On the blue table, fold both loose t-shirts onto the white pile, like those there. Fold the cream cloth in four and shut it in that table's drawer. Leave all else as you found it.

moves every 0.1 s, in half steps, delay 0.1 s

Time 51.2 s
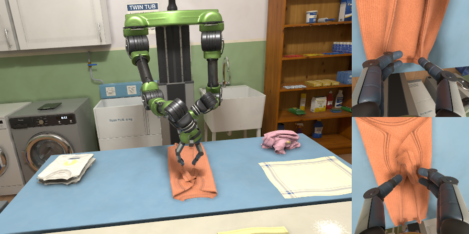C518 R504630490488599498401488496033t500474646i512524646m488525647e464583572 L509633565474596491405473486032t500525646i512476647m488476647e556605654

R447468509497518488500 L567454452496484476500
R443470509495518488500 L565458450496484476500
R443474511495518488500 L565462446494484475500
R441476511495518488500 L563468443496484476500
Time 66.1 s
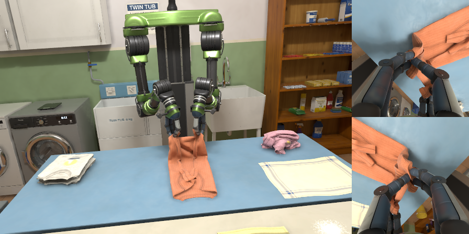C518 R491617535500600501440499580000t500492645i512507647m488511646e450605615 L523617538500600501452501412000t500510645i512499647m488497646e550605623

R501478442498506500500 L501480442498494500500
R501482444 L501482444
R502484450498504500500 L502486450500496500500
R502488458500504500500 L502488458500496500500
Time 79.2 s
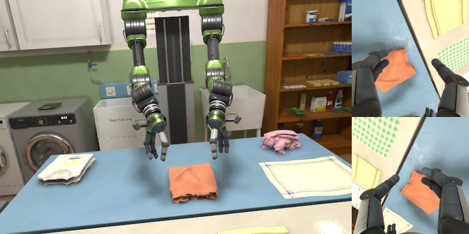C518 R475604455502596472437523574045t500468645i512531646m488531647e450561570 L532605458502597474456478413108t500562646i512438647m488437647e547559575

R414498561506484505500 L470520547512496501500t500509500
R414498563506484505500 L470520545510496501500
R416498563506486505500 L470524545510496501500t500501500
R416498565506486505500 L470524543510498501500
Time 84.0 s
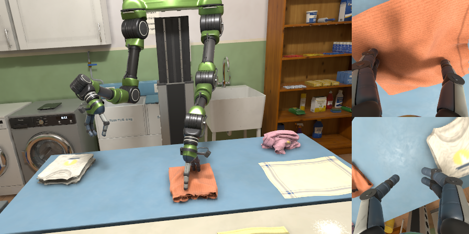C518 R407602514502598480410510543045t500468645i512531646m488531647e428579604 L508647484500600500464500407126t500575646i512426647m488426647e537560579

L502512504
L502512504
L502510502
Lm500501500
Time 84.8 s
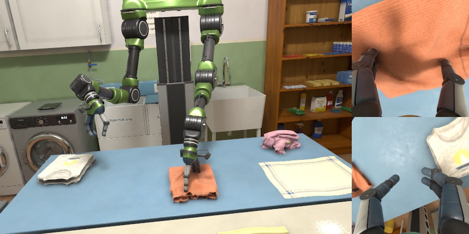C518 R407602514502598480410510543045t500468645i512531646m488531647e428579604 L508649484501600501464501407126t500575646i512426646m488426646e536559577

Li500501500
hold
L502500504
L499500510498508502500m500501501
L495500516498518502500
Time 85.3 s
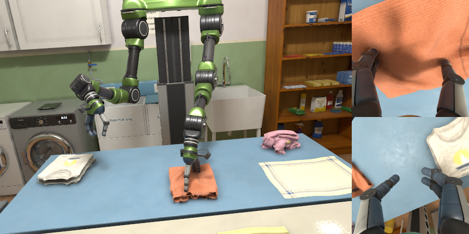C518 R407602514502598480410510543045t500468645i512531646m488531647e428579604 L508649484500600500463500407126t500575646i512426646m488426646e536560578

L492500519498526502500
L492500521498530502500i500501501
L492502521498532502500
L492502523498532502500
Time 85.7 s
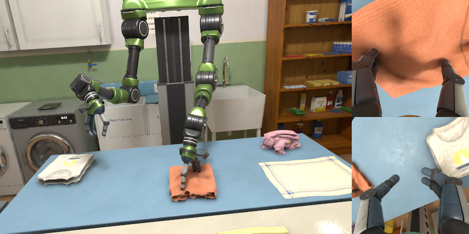C518 R407602514502598480410510543045t500468645i512531646m488531647e428579604 L507649487500600499450499413126t500575646i512426647m488427647e537562581

L492502523500532502500m500499500
L492502523500532502500
L490502521500532500500m500498500
L490502521500532500500
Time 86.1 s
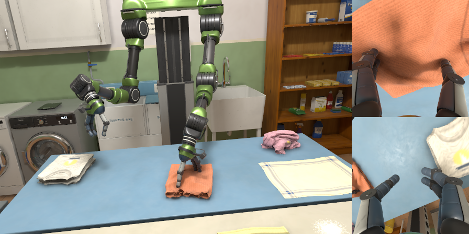C518 R407602514502598480410510543045t500468645i512531646m488531647e428579604 L505649490500600500436500423126t500575646i512426647m488427647e538564582

L490502523498532502500
L492502523500532502500m500499499
L492502523500532502500
L492500523500532502500
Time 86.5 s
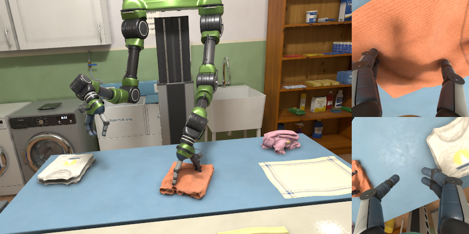C518 R407602514502598480410510543045t500468645i512531646m488531647e428579604 L503649493500600500424500435126t500575646i512426647m488427647e538564583

L492502523498532502500
L490502523498532502500
L490502521500532502500
L490502521500532502500i500501500
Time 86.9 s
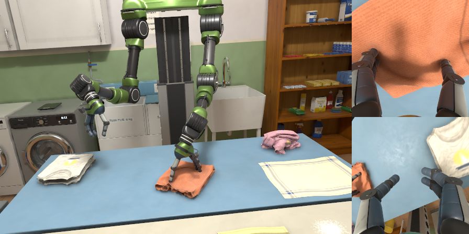C518 R407602514502598480410510543045t500468645i512531646m488531647e428579604 L502649496500600499414500450126t500575646i512426647m488426647e539565584

L494500518500524502500
hold
hold
hold
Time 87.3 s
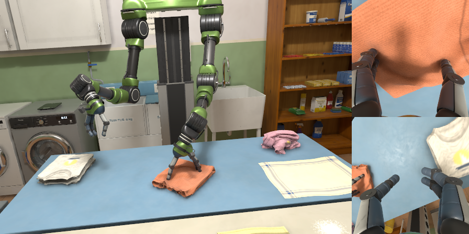C518 R407602514502598480410510543045t500468645i512531646m488531647e428579604 L501649497500600499409499458126t500575646i512425646m488426646e539565584

L502502504t500500499i500502501
hold
hold
Li500503502
hold
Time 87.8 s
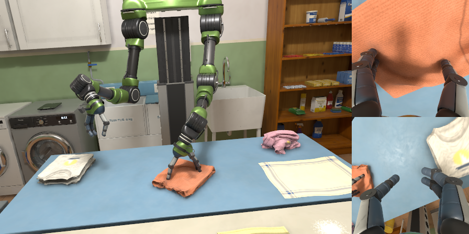C518 R407602514502598480410510543045t500468645i512531646m488531647e428579604 L501649497500600499409499459126t500575645i512425647m488426646e539565584

hold
Lt500500501i500504501
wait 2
L499502508500508500500
L497502514500518500500
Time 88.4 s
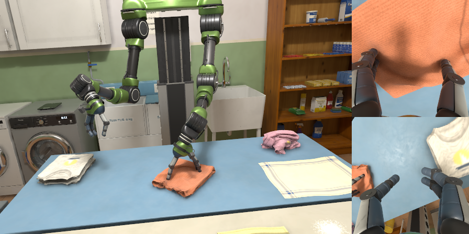C518 R407602514502598480410510543045t500468645i512531646m488531647e428579604 L501649497500600499409500459126t500575646i512426646m488426646e539565584

L492500519502528500500
L490500523502534500500
L490500525500536502500
L490502525500536502500m500501500
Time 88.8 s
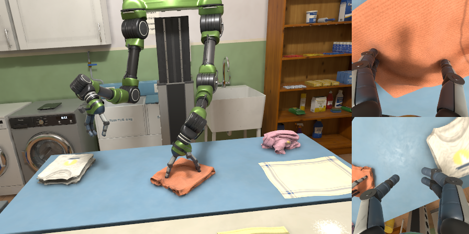C518 R407602514502598480410510543045t500468645i512531646m488531647e428579604 L499649500501600500403501475126t500575646i512426646m488426646e538565584

L490502523500536502500m500501501
L488500523500536502500
L488500523500538502500
L488500525500538502500i500504502
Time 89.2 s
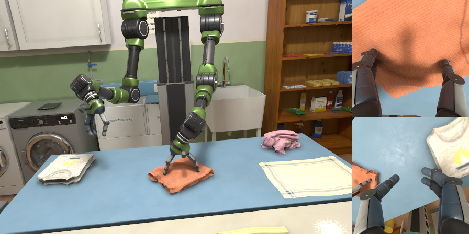C518 R407602514502598480410510543045t500468645i512531646m488531647e428579604 L497649503500600500400500494126t500575646i512426646m488425647e537564583

L490500525500536500500
L490500525502536500500
L490502525502536502500
L490502525502536502500m500502500
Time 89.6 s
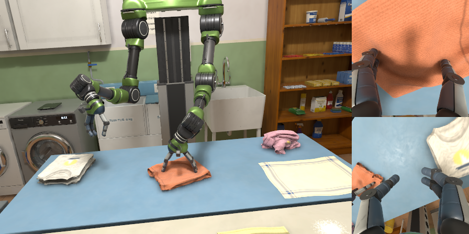C518 R407602514502598480410510543045t500468645i512531646m488531647e428579604 L495649507501600500401501513126t500575646i512426647m488425647e536563583

L490500525500536502500
L488500525500536502500i500504501
L488500525500538502500
L490502523502538500500
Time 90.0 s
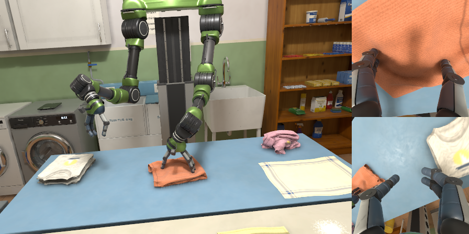C518 R407602514502598480410510543045t500468645i512531646m488531647e428579604 L493649510500600499405500532126t500575646i512427647m488426646e535563582

L490502523502536500500i500503501
L490500523502536500500
L490500525502536502500t500501499i500502501
L490500525500538502500m500501501
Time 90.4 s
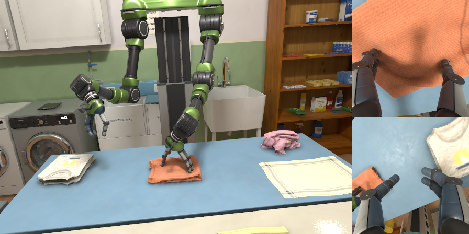C518 R407602514502598480410510543045t500468645i512531646m488531647e428579604 L492649513501600500414501550126t500575646i512427647m488426646e533561581

L490500525500536502500
L490500525502536500500
L490500525502536500500
L488500525502538500500
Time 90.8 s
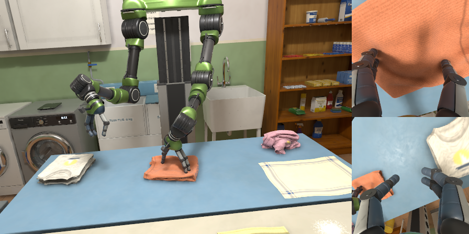C518 R407602514502598480410510543045t500468645i512531646m488531647e428579604 L489649517501600499427501568126t500576645i512426647m488426647e531560580

L488500527502538502500
L490500527502536502500
L490500525502536502500t500500501
L490500525502536500500
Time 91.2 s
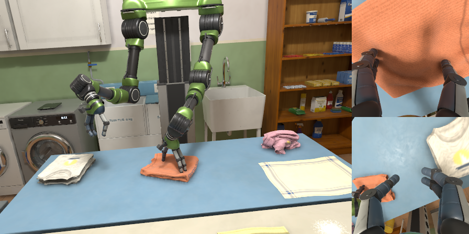C518 R407602514502598480410510543045t500468645i512531646m488531647e428579604 L488649520500600499439501579126t500576645i512426647m488426647e529559580

L490500525502538500500t500499501m500502501
L490500525502536500500
L490500525502536500500
L490500527500536500500
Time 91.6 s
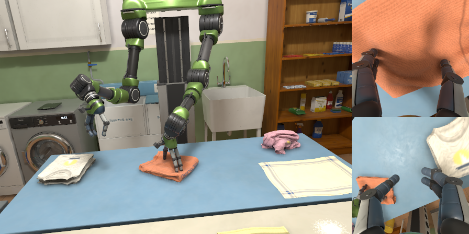C518 R407602514502598480410510543045t500468645i512531646m488531647e428579604 L486649523500600499456501590126t500575646i512426647m488426647e526557579

L490500527500538500500t500500499
L492500527502538500500m500502500
L492500527502536500500t500501499
L490500527502536500500m500502500
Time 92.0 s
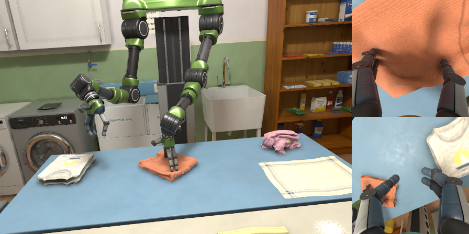C518 R407602514502598480410510543045t500468645i512531646m488531647e428579604 L484649526500600499475501597126t500574645i512426647m488426647e524557580

L490500525502536500500
L490500525502536500500
L490500527502538500500
L490500527502538500500
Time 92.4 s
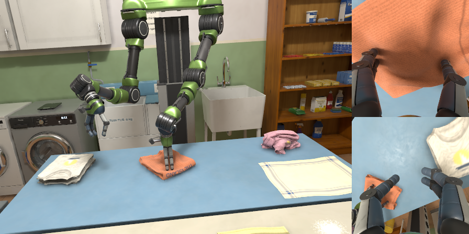C518 R407602514502598480410510543045t500468645i512531646m488531647e428579604 L482649529500600499494501600126t500575645i512426647m488426646e521557581

L492500527502538500500
L492498525502536500500
L492500525502536500500
L492500525500536500500m500501501
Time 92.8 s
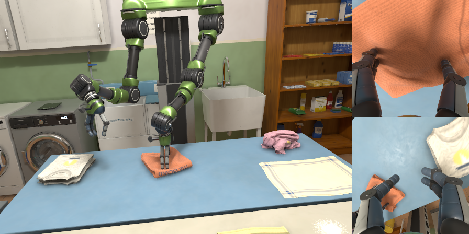C518 R407602514502598480410510543045t500468645i512531646m488531647e428579604 L480649533500600499513501599126t500575645i512426647m488426646e519557583

L490500527500536500500
L490500527502536500500
L492500523502532500500i500502500
Lt500501501
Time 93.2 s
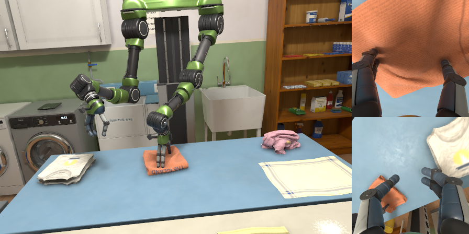C518 R407602514502598480410510543045t500468645i512531646m488531647e428579604 L478649536499600499532501595126t500575645i512427647m488426647e517559586

hold
hold
hold
Lt500499500
Lt500499499i500501501
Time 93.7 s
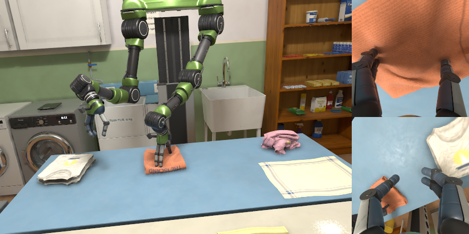C518 R407602514502598480410510543045t500468645i512531646m488531647e428579604 L477649537499600500536501593126t500576646i512427646m488426647e517559586

hold
hold
hold
Li500502501
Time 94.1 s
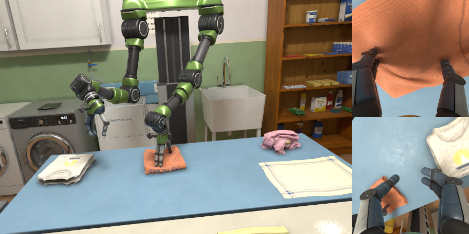C518 R407602514502598480410510543045t500468645i512531646m488531647e428579604 L478649537499600500536501593126t500575645i512426647m488426647e517559586

hold
Lt500499500i500503501
L500492500t500490500i500510500m500509500
L498478496500500500500t500487500i500512500m500512500
L491460485494500503500t500487500i500512500m500511500
L483446470487496509500t500488500i500511500m500511500
L477438460481490514500t500488500i500511500m500511500
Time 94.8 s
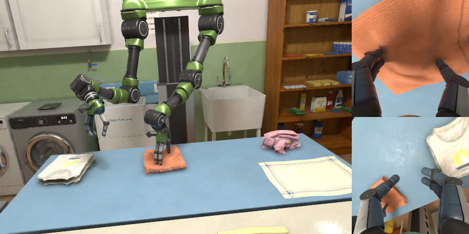C518 R406602514502598480410510543045t500468645i512531646m488531647e428579604 L476644534498600497536504593104t500560645i512440647m488439647e518560587

L478438458478484518500t500488500i500511500m500511500
L483444462482474520500t500488500i500511500m500511500
L493454471486468521500t500488500i500511500m500511500
L500462476492462519500t500490500i500512500m500511500
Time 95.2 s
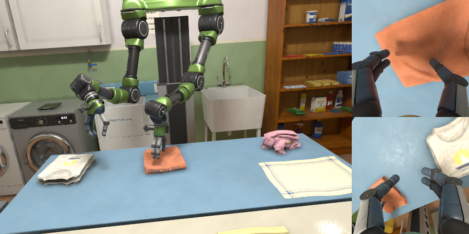C518 R407602514502598480410510543045t500468645i512531646m488531647e428579604 L472635527489598486523516596076t500546645i512453647m488452647e522564590

L508466483494460520500t500495500i500505500m500510500
L511468485498458518500t500496500i500505500m500505500
L517470489500458518500t500499500i500501500m500500499
L519470490501458516500t500488498i500509499m500507499
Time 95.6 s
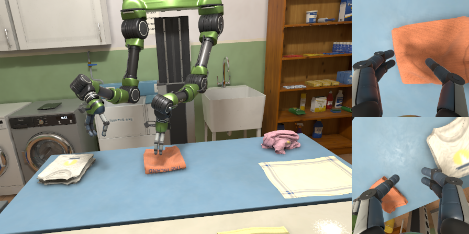C518 R407602514502598480410510543045t500468645i512531646m488531647e428579604 L473630524483597481499519598063t500540645i512460647m488460647e527568593

L525472494501456514500t500499500i500501500m500501500
L527472494503456512500t500492499i500506499m500507499
L532474497503456512500t500505501i500498500m500499500
L534474497503456510500
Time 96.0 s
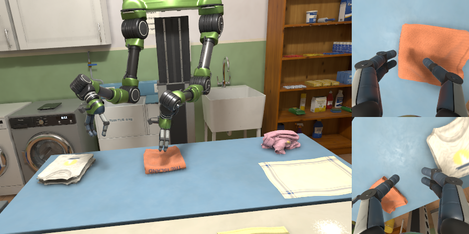C518 R407602514502598480410510543045t500468645i512531646m488531647e428579604 L477626523481596477474517595052t500534645i512464646m488465646e532571596

L540476500505456509500
L544478500504456504500
L550482500504454500500
L552486503504454498500
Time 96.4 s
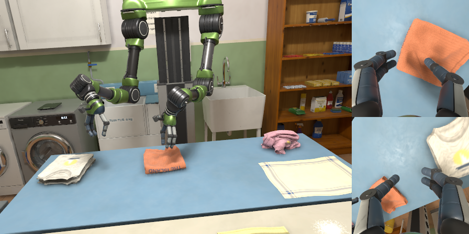C518 R407602514502598480410510543045t500468645i512531646m488531647e428579604 L484623522484596475451514586059t500539646i512462646m488463646e536574600

L552488503504454498500
L552490505502454498500
L550490504502456498500
L550492506504456498500
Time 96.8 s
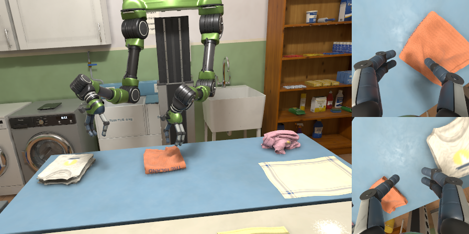C518 R407602514502598480410510543045t500468645i512531646m488531647e428579604 L492621523492596474431513571059t500539646i512462646m488463646e540577605

L548492506504454498500
L543492510504454500500
L541492510504454500500
L539492512504456502500
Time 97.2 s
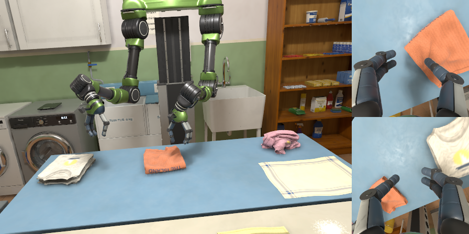C518 R407602514502598480410510543045t500468645i512531646m488531647e428579604 L499620523498597475415512552059t500539646i512462646m488463646e543579609

L539494514506456503500
L537494513506456505500
L535494515506454505500
L533492515506454505500
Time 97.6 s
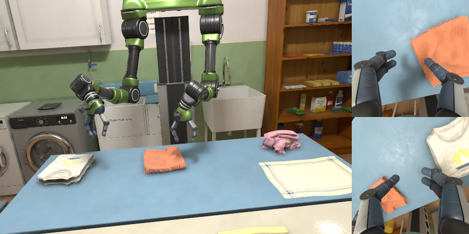C518 R407602514502598480410510543045t500468645i512531646m488531647e428579604 L505619525502598478405509530059t500539646i512462646m488463646e546580613

L531494517505454507500
L529494515505456507500
L527494516507456509500
L525494516507456509500
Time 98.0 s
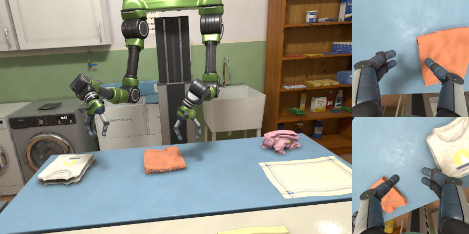C518 R407602514502598480410510543045t500468645i512531646m488531647e428579604 L510618527504598483400505505059t500539646i512462646m488463646e548581618

L524494518507456509500
L522494518507456511500
L523492516505456510500
L519494516505460510500
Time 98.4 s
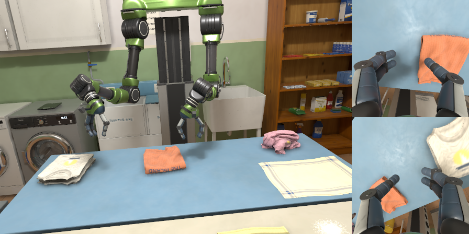C518 R407602514502598480410510543045t500468645i512531646m488531647e428579604 L513617530502599488402499481059t500539646i512462646m488463646e549582622

L515494513505466509500
L511496511503472508500
L509496509503480506500
L507498507502486504500
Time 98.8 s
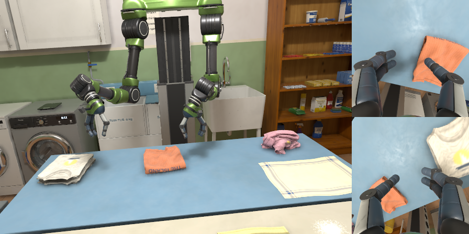C518 R407602514502598480410510543045t500468645i512531646m488531647e428579604 L515617532499600490407496464059t500539646i512462646m488463646e550583626

hold
hold
hold
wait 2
B499499500
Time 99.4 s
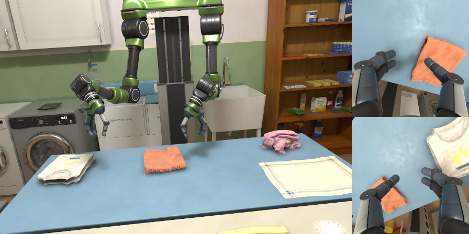C518 R407602514502598480410510543045t500468645i512531646m488531647e428579604 L515617532499600491408495461059t500539646i512462646m488463646e551583626

B495492502
B488481505
B481468509
B475458511
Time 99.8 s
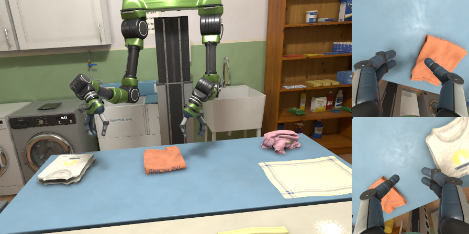C518 R404602515501598481410509542045t500468645i512531646m488531647e421579607 L513617535498600491408494460059t500539646i512462646m488463646e543583631

B471451513
B470449513
B471451513
B474457512
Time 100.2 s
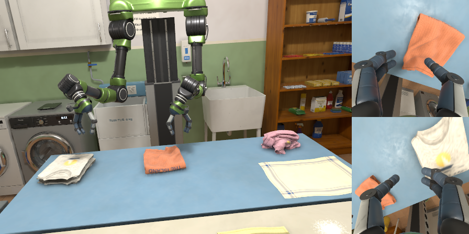C518 R385602524503598480408511539045t500468645i512531646m488531647e401579615 L493616547499600490410495457059t500539646i512462646m488463646e522583644

B479466510
B486478506
B494490502
hold
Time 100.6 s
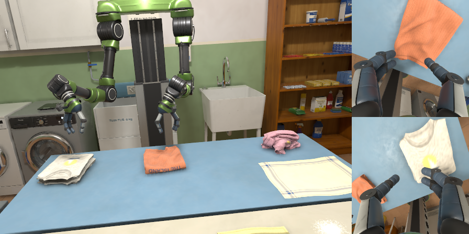C518 R375602528504598480407511536045t500468645i512531646m488531647e391579619 L482616554500600490411495455059t500539646i512462646m488463646e511583650

hold
hold
hold
hold
